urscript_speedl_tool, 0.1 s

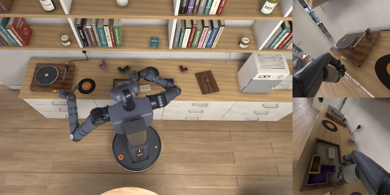R -122 1726 977, -5 100 -1, -89 -4 46, 12, tips 15 34 124, 23 60 126, 6 60 125, -10 40 66, -21 39 59. L -702 1712 829, -11 97 22, 86 21 -47, 0, tips 15 -45 123, 24 -51 125, 6 -51 124, -10 -43 56, -22 -42 51. Base. Camera 1829, 0 91 42, 100 0 0

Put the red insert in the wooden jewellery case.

speedl(in_tool([-0.181, -0.060, -0.011, 0.02, -0.05, 0.69]), a=5) # right
rq_move(224) # right
set_thumb([0.000, 0.000, 0.000]) # right
set_index([0.000, 0.000, 0.000]) # right
set_middle([0.000, 0.000, 0.000]) # right
set_ring([0.000, 0.000, 0.000]) # right
set_little([0.000, 0.000, 0.000]) # right
speedl(in_tool([0.000, 0.000, 0.000, 0.00, 0.00, 0.00]), a=5) # left
rq_move(255) # left
set_thumb([0.000, 0.000, 0.000]) # left
set_index([0.000, 0.000, 0.000]) # left
set_middle([0.000, 0.000, 0.000]) # left
set_ring([0.000, 0.000, 0.000]) # left
set_little([0.000, 0.000, 0.000]) # left
set_base([0.000, 0.000, 0.00])
